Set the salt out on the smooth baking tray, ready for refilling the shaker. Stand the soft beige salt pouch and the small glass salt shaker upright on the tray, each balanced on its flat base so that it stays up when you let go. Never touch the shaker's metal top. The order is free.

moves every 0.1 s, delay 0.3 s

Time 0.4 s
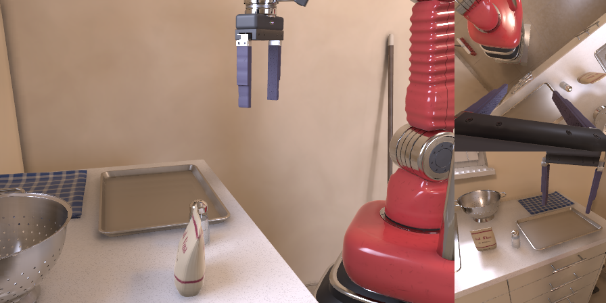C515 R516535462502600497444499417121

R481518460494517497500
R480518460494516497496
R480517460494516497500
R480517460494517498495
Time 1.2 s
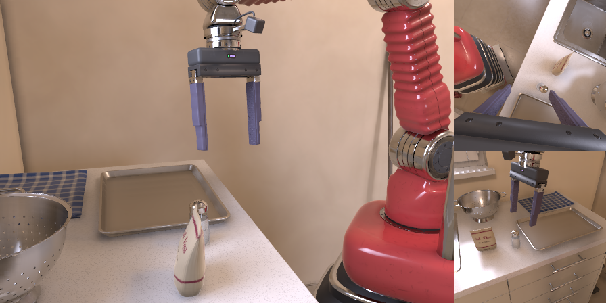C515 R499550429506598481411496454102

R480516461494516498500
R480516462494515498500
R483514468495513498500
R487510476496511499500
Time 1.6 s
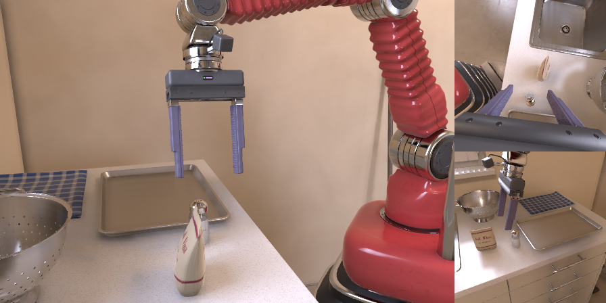C515 R491558411505596472403498478092

R493505485497507500500
R497501494499503500497
R499499499500500500497
R500499500500499500497
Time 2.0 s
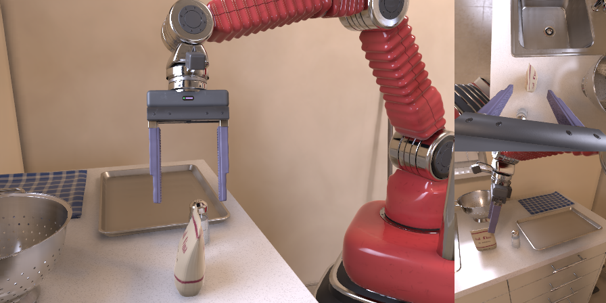C515 R485563401502594466400500494092

hold
hold
hold
hold
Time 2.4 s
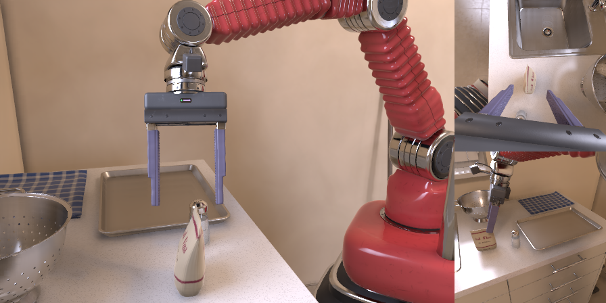C515 R485563400502594466400500494089

hold
R501498501
hold
R500498500
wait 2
R501508497
R501519493
R502529489
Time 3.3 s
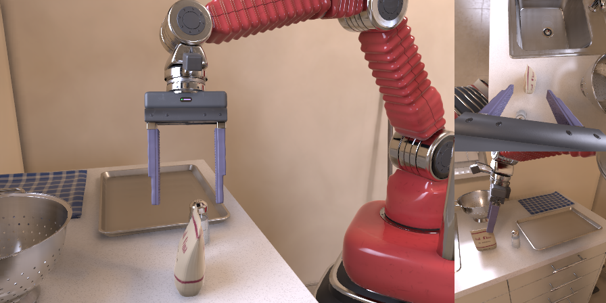C515 R485563400502594466400500493089

R502534486500500500492
R502535486
R501532488500501500489
R500526490
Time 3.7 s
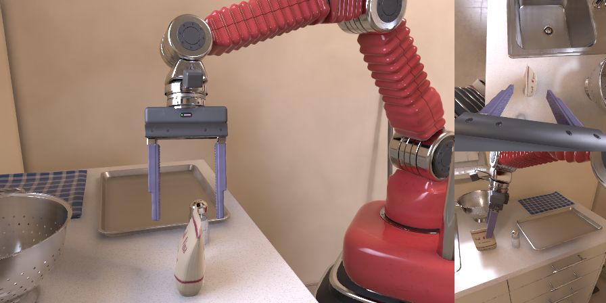C515 R485573397503594466400500493089

R500522492500500501460
R501515494499500501466
R501510495
R500505498500500500500
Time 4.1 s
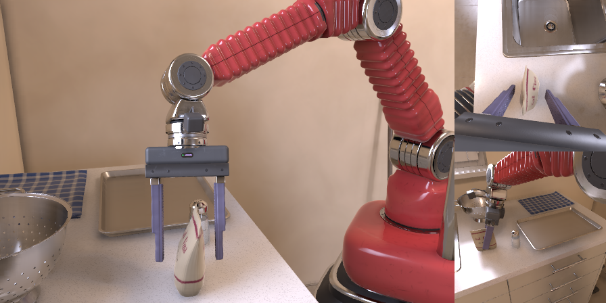C515 R485587392502594466400500494069

hold
R500499500
R500499500500500500494
hold
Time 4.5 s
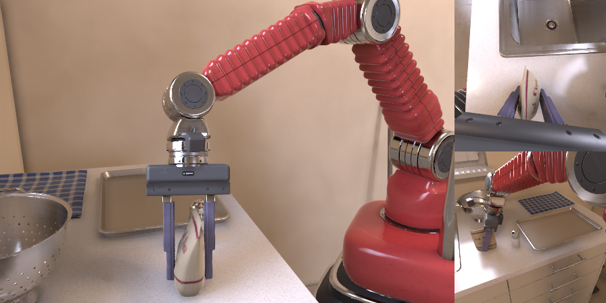C515 R485590391502594466400500494045

hold
hold
R500489501
R498478504
R490470514
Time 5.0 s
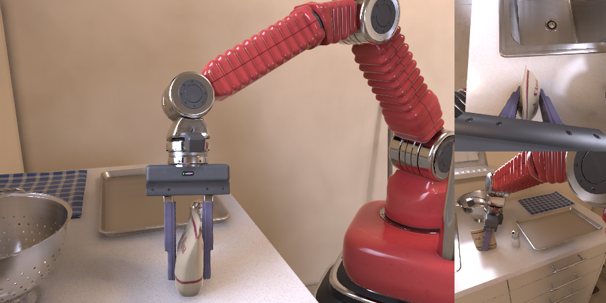C515 R485590391502594466400500494042

R483469525
R475477533
R470487538
R468495540
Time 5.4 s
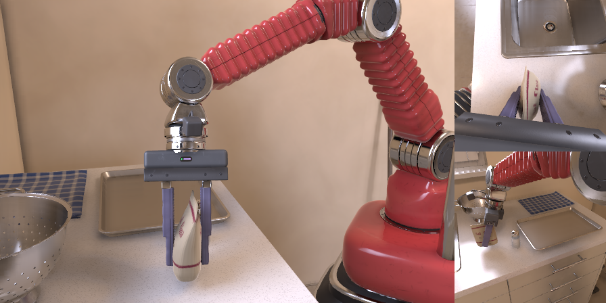C515 R483582395502594466400500494042

R469496541
R472498543
R475498545
R480498547
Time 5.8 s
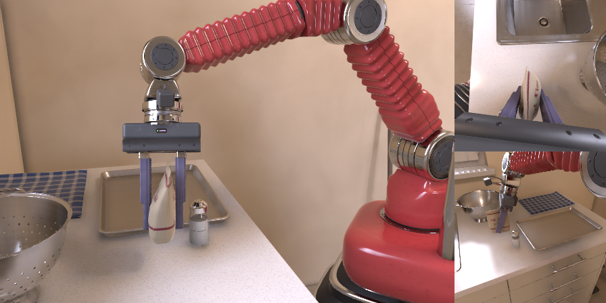C515 R470577411502594466400500494042

R484500549
R488501550
R490502550
R490504548
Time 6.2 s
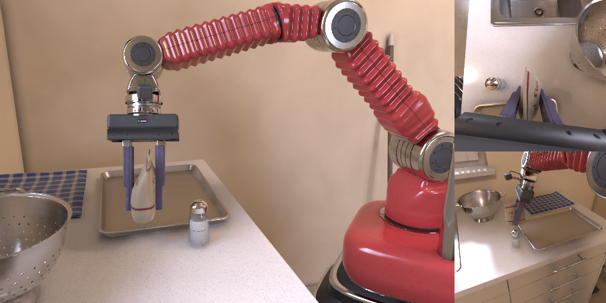C515 R460577431502594466400500494042

R489507544
R490509535
R492509524
R496504512
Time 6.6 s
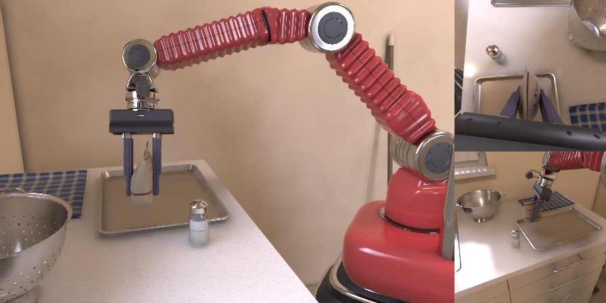C515 R455579452502594465400500494042

hold
hold
hold
hold
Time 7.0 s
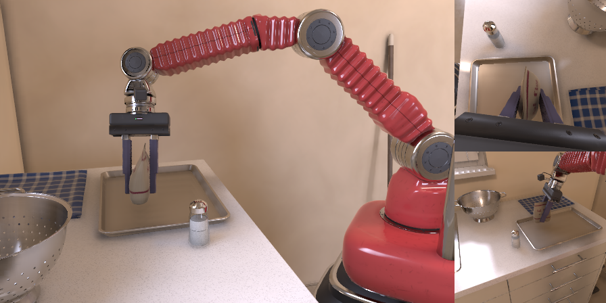C515 R452582460502594466400500494042

R500504500
R500510500
R501512500
R500509500
R500507500
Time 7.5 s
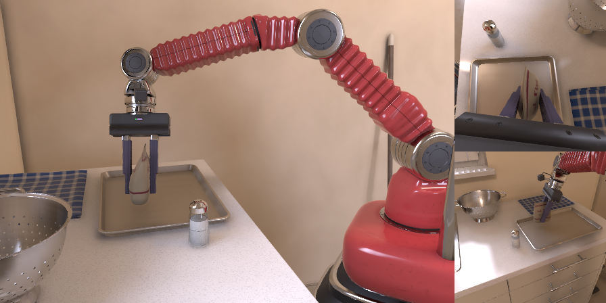C515 R452585460502594466400500494042

R500505500
hold
hold
hold
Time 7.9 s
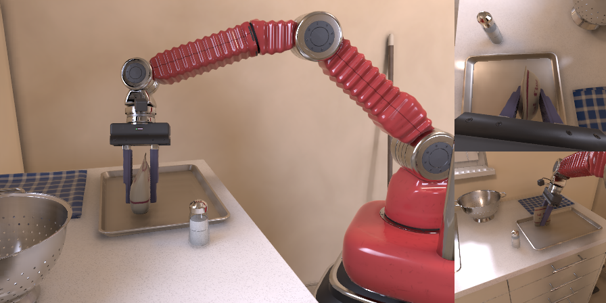C515 R452589460502594466400500494042

R501499499500500500534
hold
hold
R500499500
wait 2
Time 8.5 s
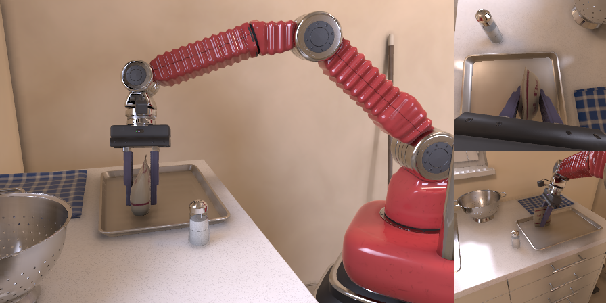C515 R453589460502594466400500494046

hold
hold
R501497500500500500503
R500489503
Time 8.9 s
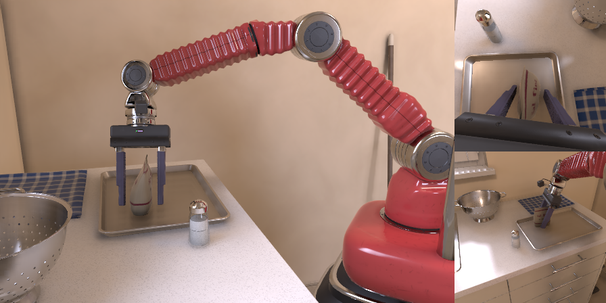C515 R452589460502594466400500494076

R500479507500500500507
R500468512
R499459514500500500510
R499456515
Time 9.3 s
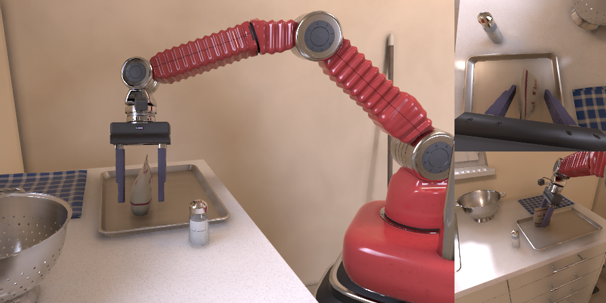C515 R452585462502594466400500494078

R499458514
R500466512
R500475509
R500487504
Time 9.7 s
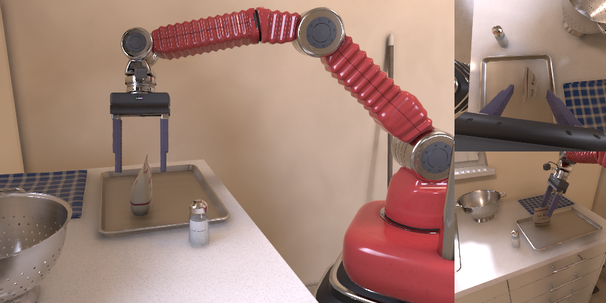C515 R452566469502594466400500494088

R500495501500500500503
hold
hold
hold
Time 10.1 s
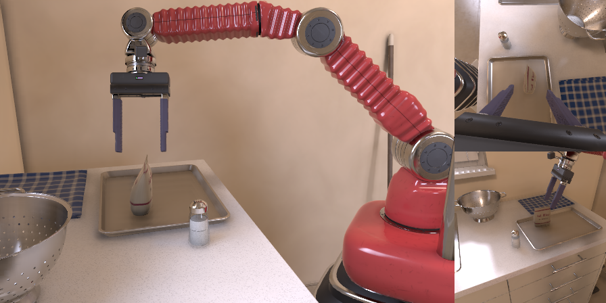C515 R452561470502594466400500494088

hold
hold
R509495493498501500500
R518490486495502500495
R527483478492504501500
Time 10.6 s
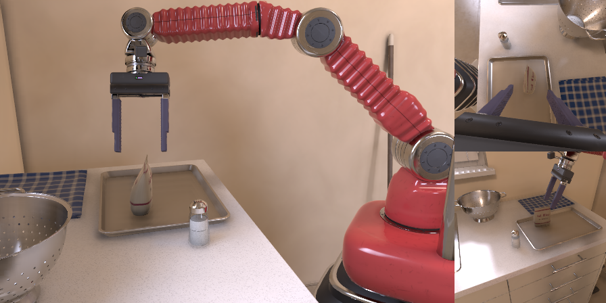C515 R452561470502594466400500494091

R534483473490505501493
R539487469488506500500
R540497469487506500500
R538508470487506500500
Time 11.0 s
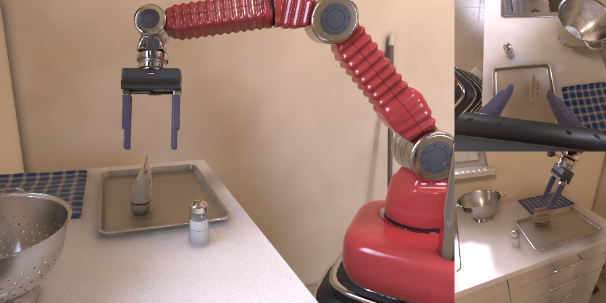C515 R462556462499590456400498499085

R536518472487506500500
R533525474488505500500
R529525477489505500500
R523521482492504500500
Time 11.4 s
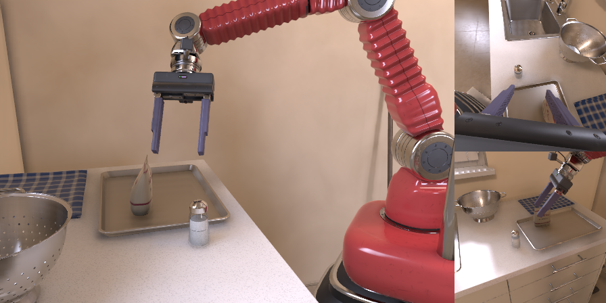C515 R478559449493580440400499509084

R517515488494502500500
R509507494497501500500
hold
hold
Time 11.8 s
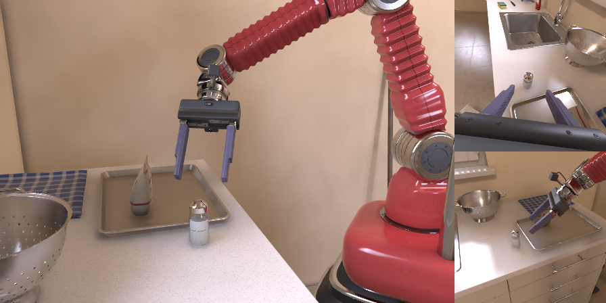C515 R489569441489571431401500515084

R500499500
R500500498
R499506493
R498513487500500500497
R497520479
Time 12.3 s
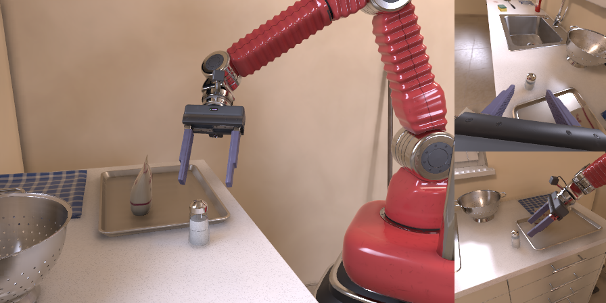C515 R489569440489571430401500516084

R497524475
R497525474500500500490
R497522477500500500489
R497518481
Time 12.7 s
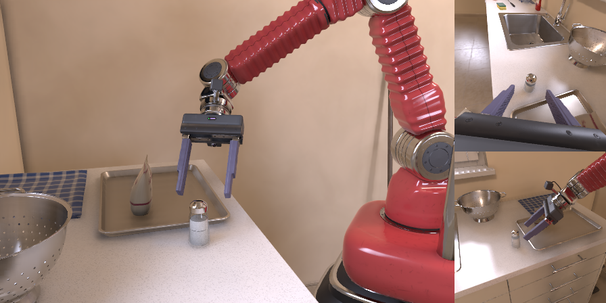C515 R488576433489571430401500515081

R498515484500500500469
R498511488
R499508491
hold
